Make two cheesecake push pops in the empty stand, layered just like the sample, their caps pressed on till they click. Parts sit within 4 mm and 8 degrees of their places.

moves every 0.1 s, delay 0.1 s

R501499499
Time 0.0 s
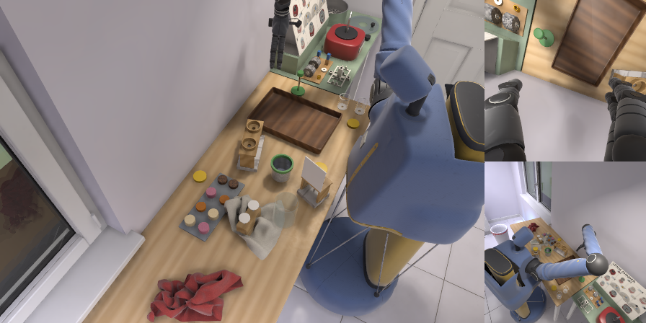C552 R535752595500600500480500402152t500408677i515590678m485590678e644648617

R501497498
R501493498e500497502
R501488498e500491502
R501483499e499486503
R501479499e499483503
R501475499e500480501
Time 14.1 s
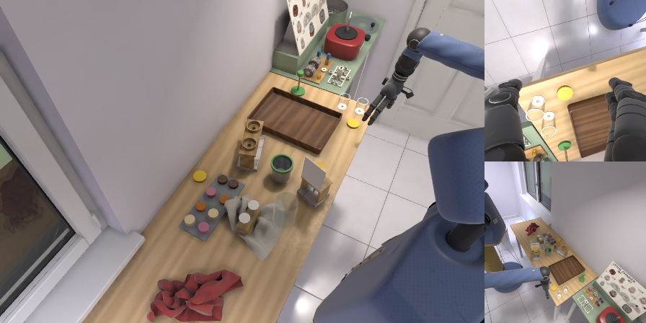C552 R646793544485599493428484432152t500408677i515590678m485590678e725692465

R499496507502497496500
R499495507502497496500
R500494507502497496500e488479508
R500494506502498497500e487468508
R500492507503498496500e488470507
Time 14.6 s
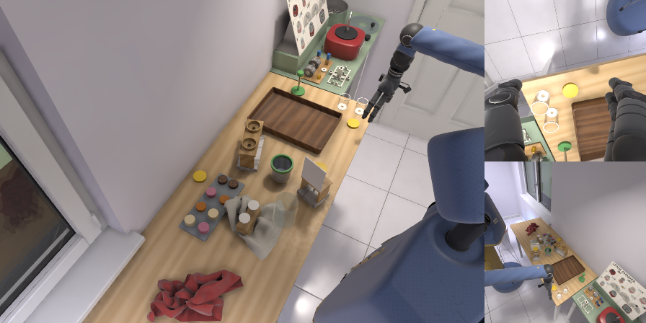C552 R646792548491599495431490429152t500408677i515590678m485590678e720687468

R502491508503498496500e488478507
R502492507502498497500e490488506
R502493505501498497500e492493505
R502495503501498497500e492495505
R501494504502499498500e492496505
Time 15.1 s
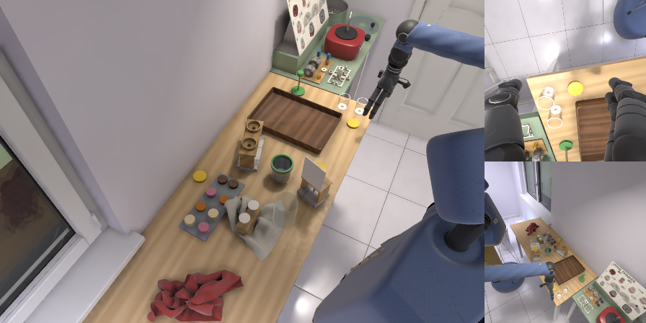C552 R648789552497600498433496426152t500408677i515590678m485590678e717680470

R500495503501499498500e492496505
R500495502501499498500e492497505
R500495501e495497503
R501496501501500499500
hold
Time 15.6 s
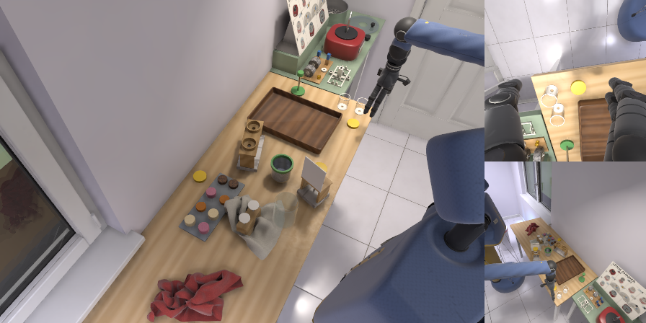C552 R648788554499600499434499425152t500408677i515590678m485590678e715678471

R500498499
hold
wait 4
R500497497
R500496496
hold
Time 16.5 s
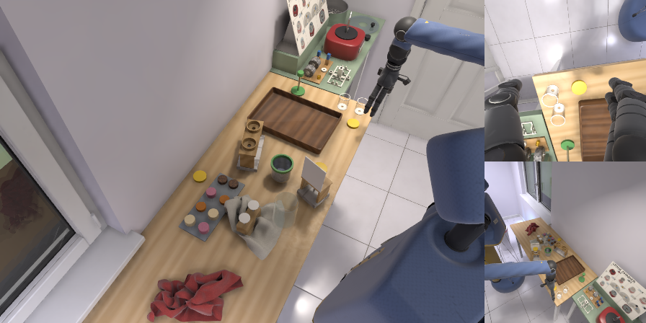C552 R648787553500600500434500425152t500408677i515590678m485590678e715678471

hold
hold
R499499500t500506500i500494500m500494500
R498500502t500512500i500488500m500488500
R498500503500499500500t500511500i500489500m500489500
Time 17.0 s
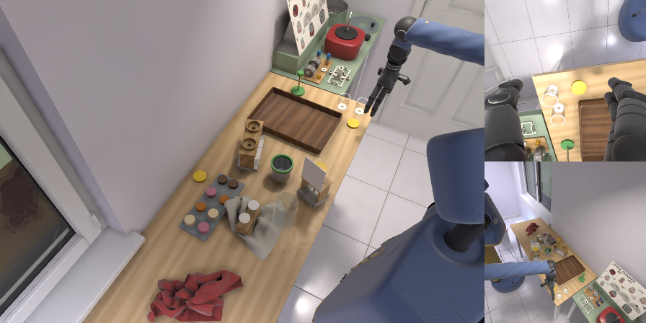C552 R648788554500600500434499425147t500414677i515584679m485584679e715678471

R497500504t500510499i500490499m500490499
R497501505t500507499i500489499m500489499
R496501507t500506500i500489500m500489500
R496502508501499499500t500506500i500488500m500488500
R495502508t500507500i500487500m500487500
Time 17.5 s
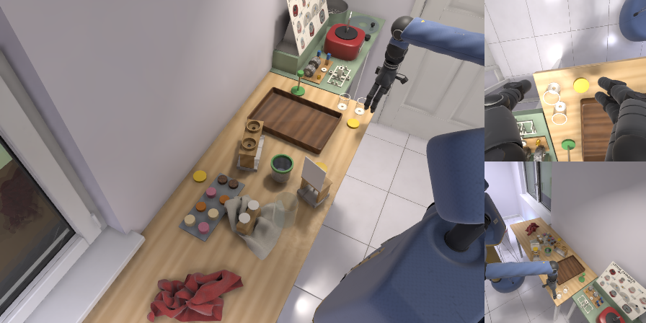C552 R646789558500600500435500424117t500427677i515567678m485566678e711677474

R495503509t500508500i500488500m500488500
R494503511t500508500i500488500m500488500
R494504512500499500500t500508500i500488500m500488500
R494504513t500509500i500488500m500488500e483499509
R494504513501499500500t500509500i500488500m500488500
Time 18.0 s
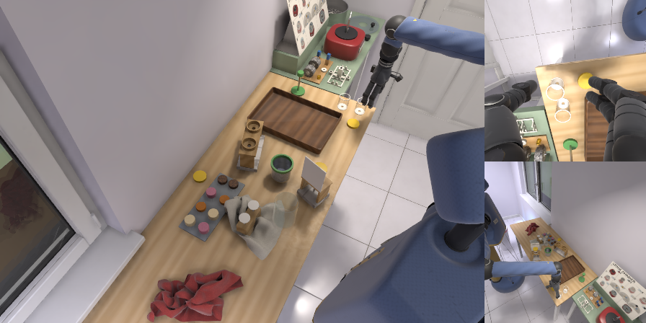C552 R644792565500600499436500423086t500439677i515548678m485548678e704677478

R494503513501499500500t500510500i500495500m500495500
R495504511t500510500i500495500m500495500
R495503510501499500500t500511500
R496503509t500502500i500499500m500499500
R496502508t500507499i500492499m500492499
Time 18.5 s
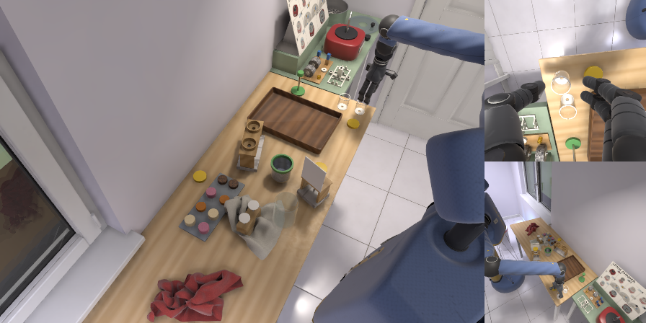C552 R641795572500600500437500422065t500453677i515540678m485540678e697678482

R496501506500499500500t500503500i500499500m500499500
R496500506t500505500
R497500505t500506500i500498500m500498500
R498500504501500500500t500502500i500502500m500502500
R499500501t500501500
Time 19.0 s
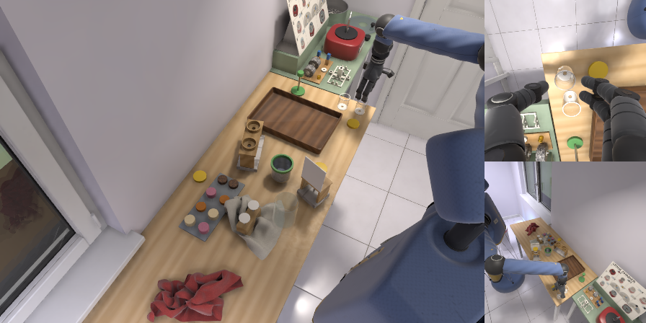C552 R640796576500600500438500422055t500460676i515537678m485537678e692678484

R499500500
R499502499i500501500m500501500
R499504499
R500503499
R500501499
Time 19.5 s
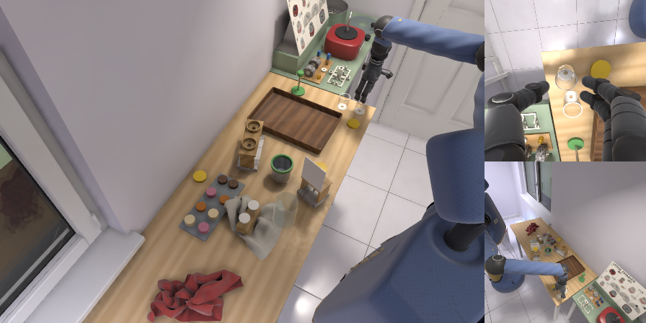C552 R639799576500600500438500422058t500459676i515539678m485539678e691679485

hold
R500498498
hold
hold
R499502498
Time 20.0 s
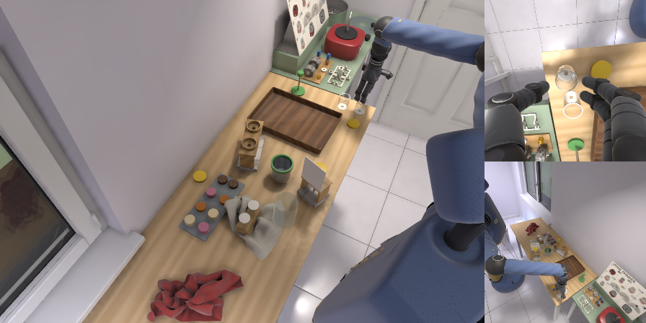C552 R640799576500600500438500422058t500459676i515539678m485539678e692679485

R498507498
R499507499
R499504499
R500501498
R500500498
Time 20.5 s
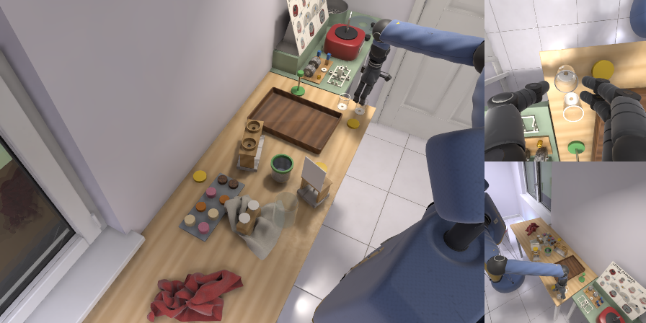C552 R639802576500600500438500422058t500459676i515539678m485539678e691681485

hold
hold
hold
R500503498
R501509498
R501514498e491506504
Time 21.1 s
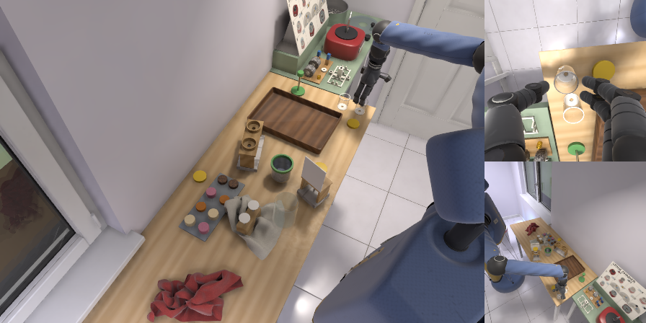C552 R639805576500600500438500422058t500459676i515539678m485539678e690682485

R500516499e491507504
R499513499
R499509498
R499504498
R500501498
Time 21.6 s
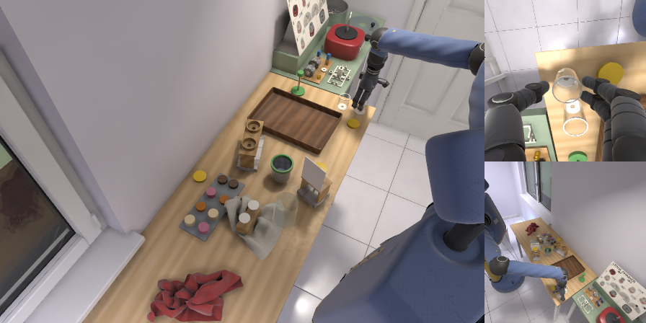C552 R639812576500600500438500422058t500459676i515539678m485539678e689684486

hold
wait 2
Rt500508500i500492500m500492500
Rt500501500i500499500m500499500
Rt500505499i500496499m500496499
Rt500505500i500495500m500495500
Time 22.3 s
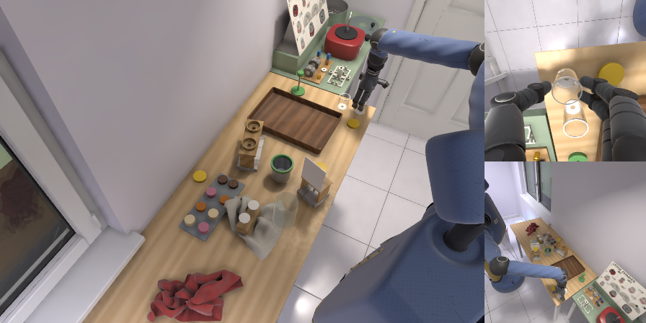C552 R639812576500600500438500422051t500463676i515536678m485536678e689684486

Rt500504500i500496500m500496500
Rt500504501i500496501m500496501
Rt500498500i500501500m500496500
Rm500495500
Rt500506498i500496499m500497499
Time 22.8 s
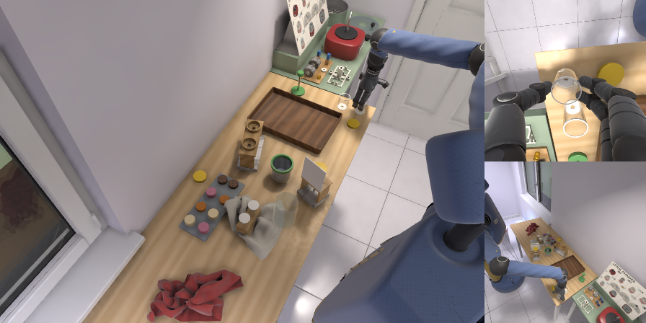C552 R639812576500600500438500422045t500464677i515534678m485530678e689684486

Rt500513497i500492498m500496498
Rt500516496i500489498m500494498
Rt500513497m500492498
Rm500491498
hold
R499494498
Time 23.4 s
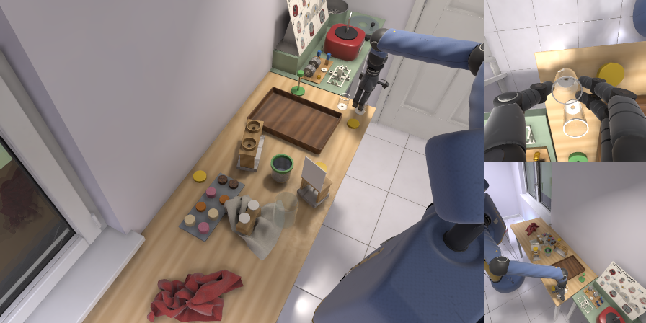C552 R640812576500600500438500422041t500468676i515533678m485530678e689684486

R498487497
R492480492
R482476485
R470474478
R461475472
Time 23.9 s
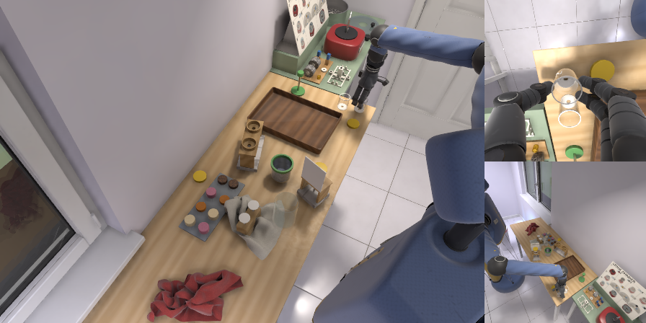C552 R634804573500600501438501422041t500468676i515533678m485530678e691680485

R456478469499500500500e488490504
R453480469
R452482470
R453483470
R452483471e479495507
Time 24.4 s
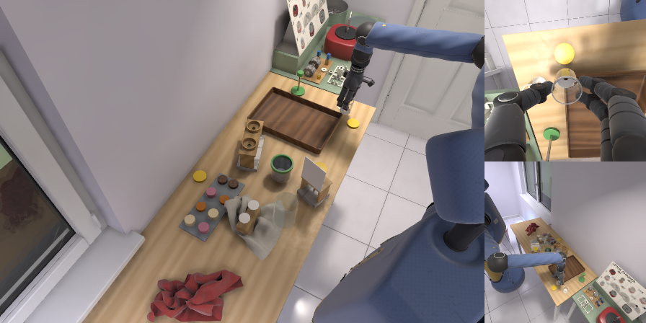C552 R610794558500600501438501422041t500468676i515533678m485530678e686676487

R451484472e474493508
R450485472e472492508
R449485472e467488508
R449486472e464483507
R449486473e464484506
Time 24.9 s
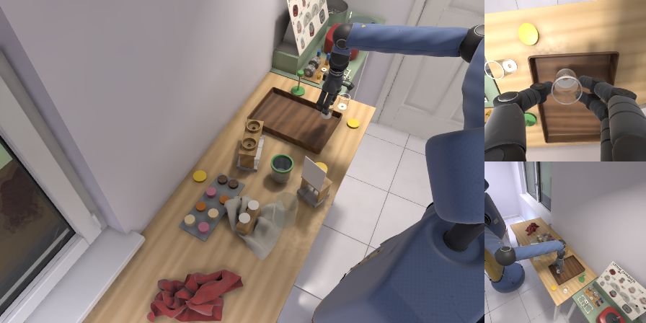C552 R584787544500600500438500422041t500468676i515533678m485530678e671669490

R450486474e464491506
R449487474e463495506
R449488475e461498506
R449488475e459497505
R448488475e457487501
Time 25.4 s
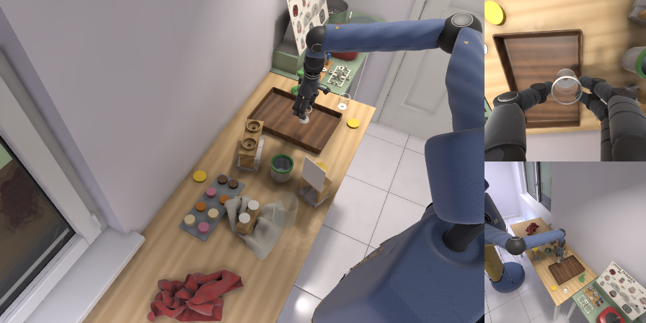C552 R557781532500600500438500422041t500468676i515533678m485530678e651664493

R448488475e453480498
R448487475e453486498
R448487475e455494498
R449489476e456500498
R448490476e455500496
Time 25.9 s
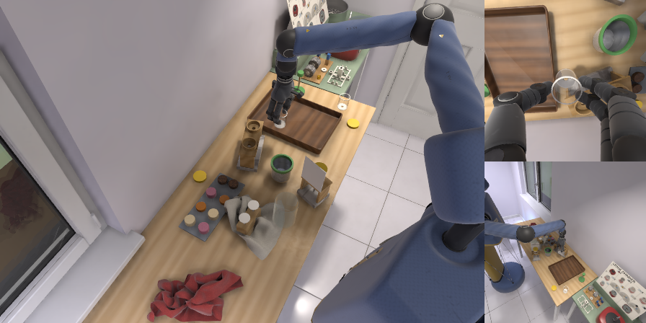C552 R529775520500600500438500422041t500468676i515533678m485530678e627657493

R448489476e454499494
R449490475i500489497m500492498e453501493
R451490476e453493489
R456492478e456487486
R465493482e464491488
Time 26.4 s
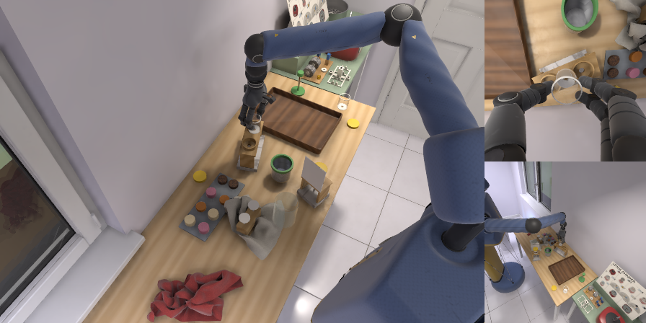C552 R502771509500600500438500422041t500468676i515533678m485530678e603652488

R475495487e476498492
R487499492
R495503496
R499503498
R499503498
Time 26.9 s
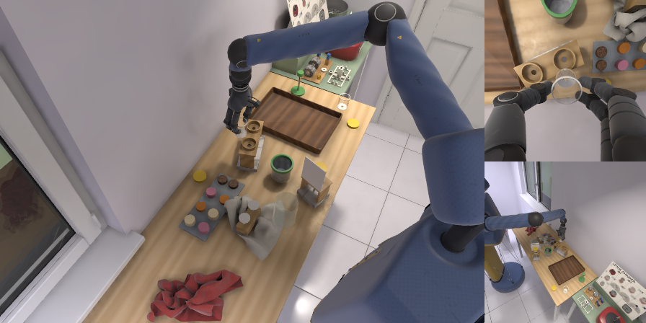C552 R493771505500600500438500422041t500468676i515533678m485530678e596652486

hold
R499500498
hold
hold
hold
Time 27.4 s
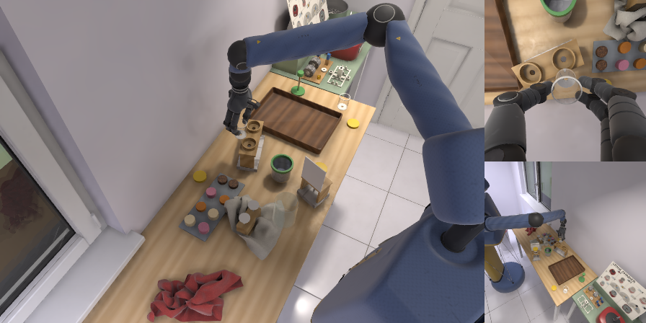C552 R492772505500600500438500422041t500468676i515533678m485530678e596652486

hold
R505502496
R511506493499500500500
R518511490
R522514489498500500500
R517516491
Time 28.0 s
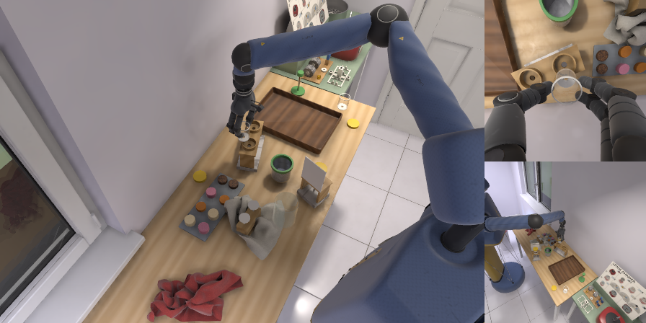C552 R498776502499600499438499422041t500468676i515533678m485530678e602655488

R510517494
R503516496
R500513498e496507501
R499510498e496507501
R500508498e497507501
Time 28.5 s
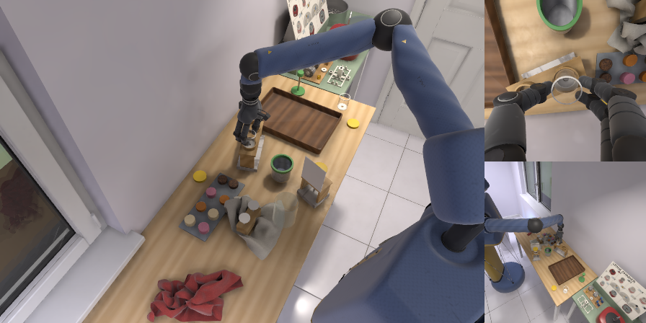C552 R501784501500600498438498422041t500468676i515533678m485530677e603659490

R501507498
hold
hold
R500499499
hold
hold
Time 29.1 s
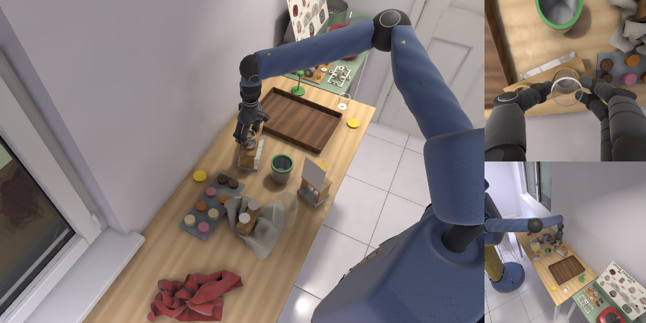C552 R501785501499600498438498422041t500468676i515533677m485530677e603659490

R500499498
hold
R500498498
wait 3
Rt500509498i500492498m500494499
Rt500503500i500497500m500498500
Rt500499500i500501500m500501500
Rt500498500i500502500m500502500
Rt500497500i500503500m500503500
Rt500496500i500504500m500504500
Rt500494500i500506500m500507500
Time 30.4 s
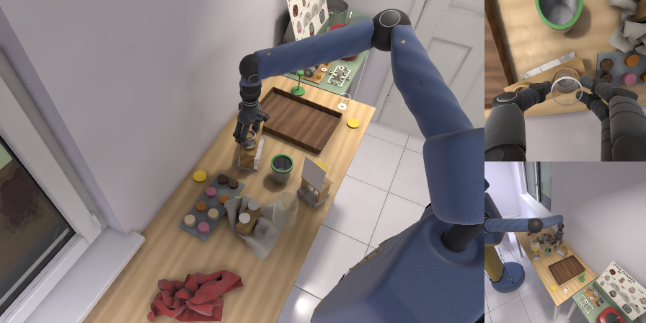C552 R501785501500600498438498422047t500465677i515535678m485533678e603659490

Ri500503500
Ri500502500
hold
R500498499
R500493498
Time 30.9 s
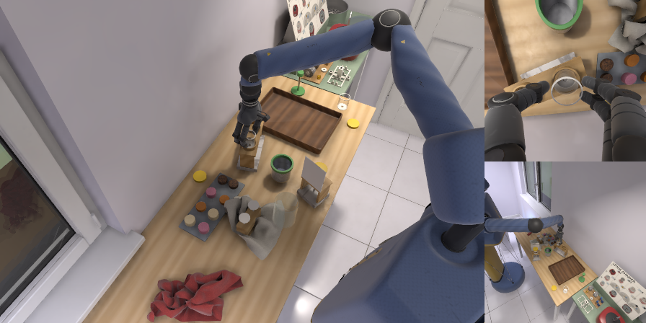C552 R501785501500600498438498422057t500460677i515539678m485539678e603659490

R501485499
R505473501
R511465506
R524472516e523486501
R538485527e532492504
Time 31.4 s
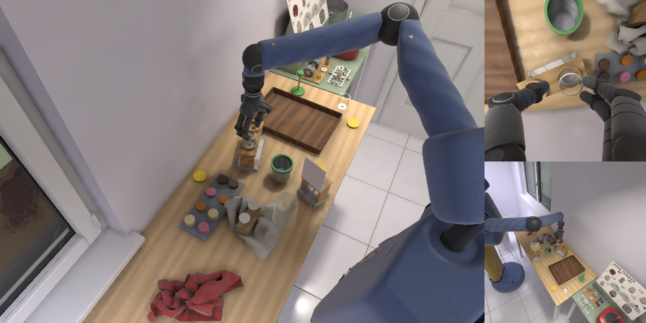C552 R507773504499600498438498422057t500460677i515539678m485539678e611652489

R545496533e536500506
R546500534e536501505
R546502533
R545502532
R545504532
